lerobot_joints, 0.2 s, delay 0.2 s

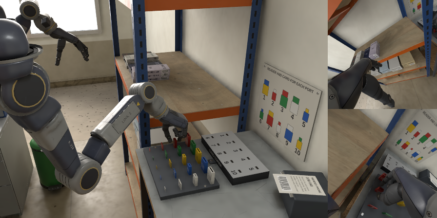R joints -24 24 2 88 -21 -81 38, 545 -69 36, 2 6 -100, 96 -29 0, 9, tips 15 29 124, 16 64 126, 6 43 74, -10 40 66, -21 39 60. L joints -87 -60 135 130 76 -107 15, 326 355 259, 0 0 -100, -100 0 0, 96, tips 15 12 123, 21 -106 124, 4 -106 125, -13 -107 122, -28 -104 102. Torso joints 635. Base. Camera 66 -790 583, 46 77 -44, 85 -52 -2
{"right_j1.pos": -23.9, "right_j2.pos": 24.3, "right_j3.pos": 1.7, "right_j4.pos": 88.1, "right_j5.pos": -20.6, "right_j6.pos": -80.6, "right_j7.pos": 37.7, "right_grip.pos": 10, "right_thumb_x.pos": 14.9, "right_thumb_y.pos": 29.5, "right_thumb_z.pos": 124.3, "right_index_x.pos": 15.5, "right_index_y.pos": 64.0, "right_index_z.pos": 125.7, "right_middle_x.pos": 6.2, "right_middle_y.pos": 43.3, "right_middle_z.pos": 74.1, "right_ring_x.pos": -9.7, "right_ring_y.pos": 39.9, "right_ring_z.pos": 66.2, "right_little_x.pos": -21.2, "right_little_y.pos": 39.2, "right_little_z.pos": 59.9, "left_j1.pos": -86.8, "left_j2.pos": -60.4, "left_j3.pos": 135.3, "left_j4.pos": 129.6, "left_j5.pos": 76.2, "left_j6.pos": -107.2, "left_j7.pos": 15.4, "left_grip.pos": 100, "left_thumb_x.pos": 15.1, "left_thumb_y.pos": 12.0, "left_thumb_z.pos": 123.1, "left_index_x.pos": 21.1, "left_index_y.pos": -105.7, "left_index_z.pos": 124.2, "left_middle_x.pos": 4.0, "left_middle_y.pos": -106.2, "left_middle_z.pos": 125.3, "left_ring_x.pos": -12.5, "left_ring_y.pos": -106.9, "left_ring_z.pos": 121.5, "left_little_x.pos": -28.1, "left_little_y.pos": -104.4, "left_little_z.pos": 102.2, "t1.pos": 634.6, "forward.pos": 0.0, "left.pos": 0.0, "turn_left.pos": 0.0}

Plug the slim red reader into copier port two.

{"right_j1.pos": -23.9, "right_j2.pos": 24.1, "right_j3.pos": 1.7, "right_j4.pos": 87.9, "right_j5.pos": -20.6, "right_j6.pos": -80.1, "right_j7.pos": 37.9, "right_grip.pos": 10, "right_thumb_x.pos": 15.3, "right_thumb_y.pos": 29.6, "right_thumb_z.pos": 123.9, "right_index_x.pos": 15.5, "right_index_y.pos": 64.3, "right_index_z.pos": 125.3, "right_middle_x.pos": 6.1, "right_middle_y.pos": 43.3, "right_middle_z.pos": 74.5, "right_ring_x.pos": -9.7, "right_ring_y.pos": 40.3, "right_ring_z.pos": 66.2, "right_little_x.pos": -21.0, "right_little_y.pos": 38.8, "right_little_z.pos": 59.7, "left_j1.pos": -86.8, "left_j2.pos": -60.4, "left_j3.pos": 135.3, "left_j4.pos": 129.5, "left_j5.pos": 76.2, "left_j6.pos": -107.2, "left_j7.pos": 15.3, "left_grip.pos": 100, "left_thumb_x.pos": 15.1, "left_thumb_y.pos": 12.0, "left_thumb_z.pos": 123.1, "left_index_x.pos": 21.1, "left_index_y.pos": -105.7, "left_index_z.pos": 124.2, "left_middle_x.pos": 4.0, "left_middle_y.pos": -106.2, "left_middle_z.pos": 125.3, "left_ring_x.pos": -12.5, "left_ring_y.pos": -106.9, "left_ring_z.pos": 121.5, "left_little_x.pos": -28.1, "left_little_y.pos": -104.4, "left_little_z.pos": 102.2, "t1.pos": 634.6, "forward.pos": 0.0, "left.pos": 0.1, "turn_left.pos": 0.0}
